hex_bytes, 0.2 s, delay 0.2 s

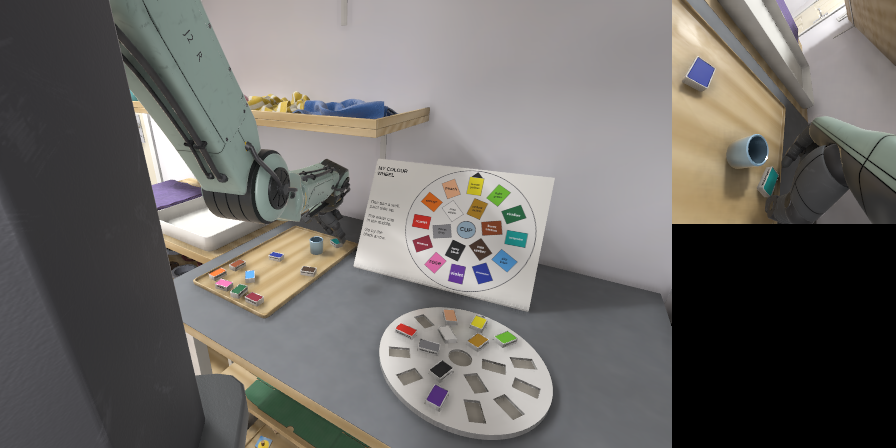R -5 441 923, 38 90 23, -52 0 85, 29, tips 19 23 149, 20 90 150, 8 52 89, -13 48 79. Base. Camera 484, 0 40 91, 100 0 0

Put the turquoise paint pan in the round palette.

83F801882800800800CE57FF83C8008007C8801800800800800800800800800800
